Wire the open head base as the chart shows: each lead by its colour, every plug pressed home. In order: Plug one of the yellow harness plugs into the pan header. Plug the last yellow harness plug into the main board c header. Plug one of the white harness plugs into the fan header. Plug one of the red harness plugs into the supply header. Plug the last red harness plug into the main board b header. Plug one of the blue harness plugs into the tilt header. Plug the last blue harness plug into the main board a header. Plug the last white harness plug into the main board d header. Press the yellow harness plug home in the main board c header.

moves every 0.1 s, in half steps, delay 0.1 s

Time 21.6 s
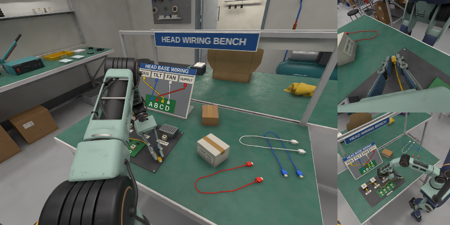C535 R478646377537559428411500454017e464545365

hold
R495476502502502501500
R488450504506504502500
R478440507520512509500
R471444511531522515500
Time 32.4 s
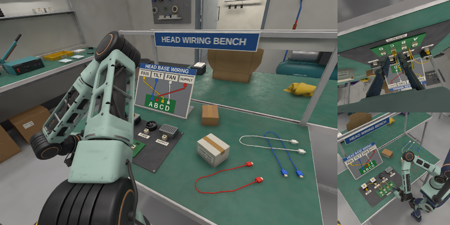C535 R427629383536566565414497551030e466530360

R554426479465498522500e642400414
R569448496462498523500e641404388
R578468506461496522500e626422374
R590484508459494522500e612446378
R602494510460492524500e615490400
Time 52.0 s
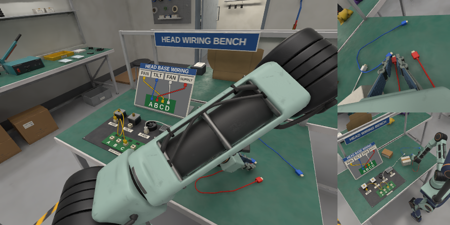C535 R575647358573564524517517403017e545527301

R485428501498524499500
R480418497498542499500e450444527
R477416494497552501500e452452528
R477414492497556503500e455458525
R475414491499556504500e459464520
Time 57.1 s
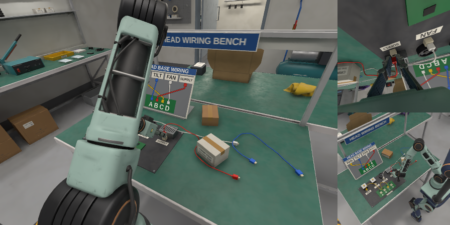C535 R483640404542575551422501562017e488510345

R501506503
R501506503
R500508500
R500514500
R502520501
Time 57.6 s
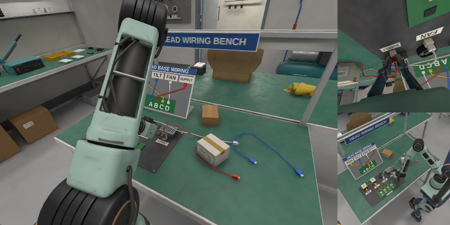C535 R483641404542574552422501562017e488512346

R502526501497500501500
R502530501
R502524501
R502522501
R502516501
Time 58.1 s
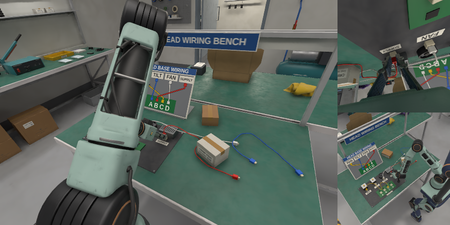C535 R483642404543573554422501562017e487514348

R502508501
R502504501
R502500501
hold
R502500501
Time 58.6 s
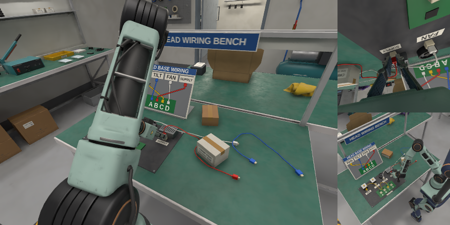C535 R483642404542574552421501562017e488513346

hold
hold
hold
R502500501500500500513
hold
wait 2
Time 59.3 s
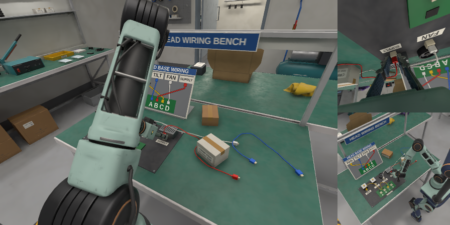C535 R483642404542575552422501562030e488512346

hold
hold
R489482488
R478460473
R468436459
R464424451498500499500
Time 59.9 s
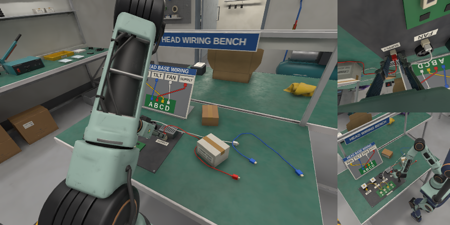C535 R479634399542575552421501562030e485505340

R474420447485502507500
R489424445473502516500
R510446459465500522500e517444396
R524466472459498526500e547476432
R534476482459496528500e571498461
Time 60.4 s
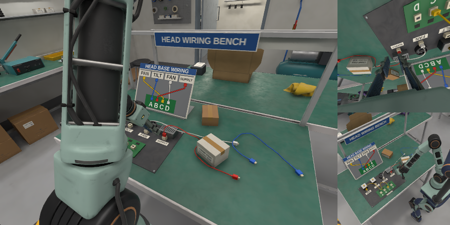C535 R477618387532588534421505561030e483489318

R541478480457492527500
R545486475453488526500
R546494471453484526500
R547504468454480522500
R552510465454474518500
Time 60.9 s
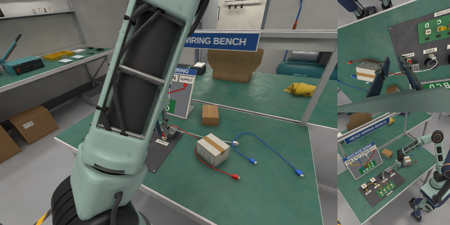C535 R489614379506599492412509547030e509497315

R557516465455470514500e563570543
R557518465458468511500e550568545
R554516466460464505500e531558545
R554516466463458502500
R554516466468456500500
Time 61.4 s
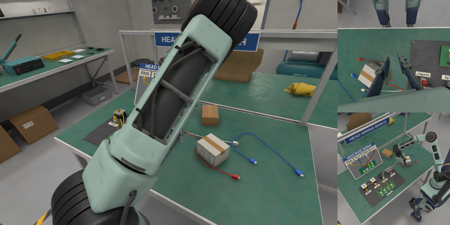C535 R504618369506589455401512511030e521513326

R554514468472454496500
R553512470477452494500
R550510471480450491503e496508511
R548506472484448490500e497500503
R548506472488446492504
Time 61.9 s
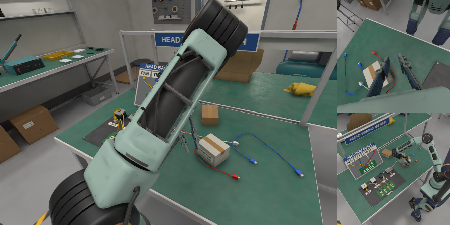C535 R517621361530578446406514468032e521517330

R547504474490448492500
R545504475494448494500
R544504477496446494500e498472470
R541504478498448495500e502472465
R538516481499454496500e504480470
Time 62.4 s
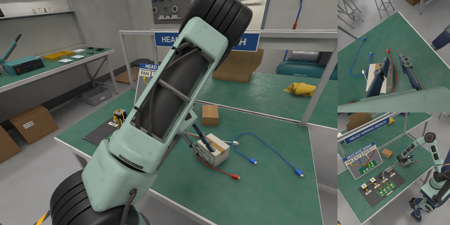C535 R530622354559572463435516426034e520512326

R536532483501464498503e511494481
R525536488500480500500e515508493
R513530494502492501500e513516505
R505520498
R502508501
